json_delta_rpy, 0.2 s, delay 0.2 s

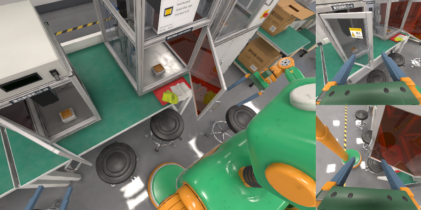R 254 -352 1055, 12 65 -75, 98 -18 1, 80. L 304 457 1070, 76 -54 -37, -58 -82 1, 80. Camera 176 216 1663, 33 -32 -89, -54 -84 10

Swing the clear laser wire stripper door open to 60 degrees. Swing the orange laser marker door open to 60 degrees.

{"right": {"position": {"x": 0.3, "y": 0.2, "z": -1.0}}}
